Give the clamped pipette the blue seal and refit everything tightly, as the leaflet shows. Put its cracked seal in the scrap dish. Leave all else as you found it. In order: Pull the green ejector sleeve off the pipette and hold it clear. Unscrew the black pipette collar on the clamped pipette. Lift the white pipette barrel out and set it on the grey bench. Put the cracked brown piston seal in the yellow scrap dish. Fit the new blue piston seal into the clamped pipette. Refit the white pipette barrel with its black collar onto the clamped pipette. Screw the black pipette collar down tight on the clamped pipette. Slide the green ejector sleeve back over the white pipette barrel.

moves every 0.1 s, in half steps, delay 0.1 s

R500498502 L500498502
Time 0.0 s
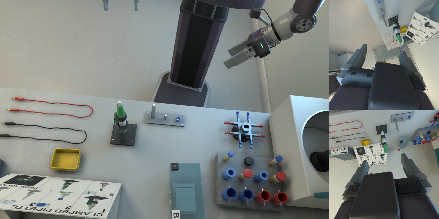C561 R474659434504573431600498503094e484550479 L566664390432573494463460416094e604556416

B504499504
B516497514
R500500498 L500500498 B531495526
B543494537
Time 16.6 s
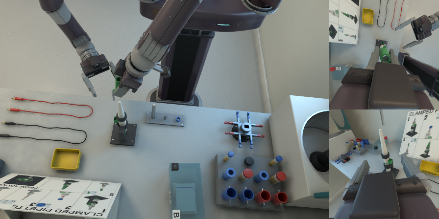C561 R464705380552517416415500447094e423627427 L479670359457590503508500600029e544573392

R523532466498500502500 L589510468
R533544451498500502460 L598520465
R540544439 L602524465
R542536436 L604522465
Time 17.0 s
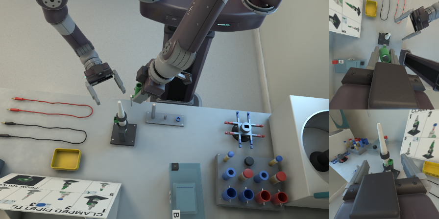C561 R468711373552516416415499447082e427634419 L496671353457590504508500600029e553569388

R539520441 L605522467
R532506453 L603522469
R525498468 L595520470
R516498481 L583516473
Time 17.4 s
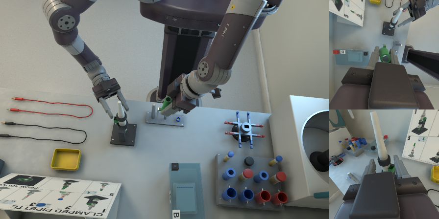C561 R476716360552516416415499447054e436639404 L517676346457590504508499600029e563569382

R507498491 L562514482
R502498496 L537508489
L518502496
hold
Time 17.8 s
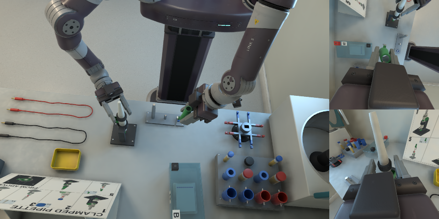C561 R478716357552517416415499447054e438639400 L530679341457590504508499600029e571571378

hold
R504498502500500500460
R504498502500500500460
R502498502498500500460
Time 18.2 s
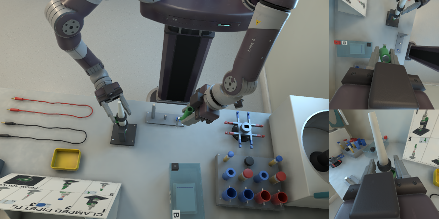C561 R478716357552517416415499447045e438639400 L531679341457590504508500600029e571571378

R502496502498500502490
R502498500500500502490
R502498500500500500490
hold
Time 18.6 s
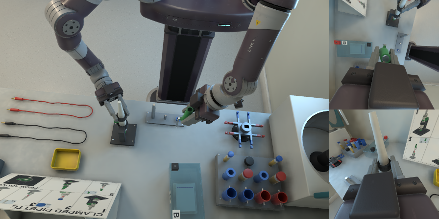C561 R478716357552516416415499447037e438639400 L531679341457590504508500600029e571571378

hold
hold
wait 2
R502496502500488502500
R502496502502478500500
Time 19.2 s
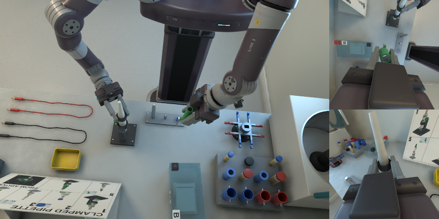C561 R478716357552516416415499447037e438639400 L531679341457590504508500600029e571571378

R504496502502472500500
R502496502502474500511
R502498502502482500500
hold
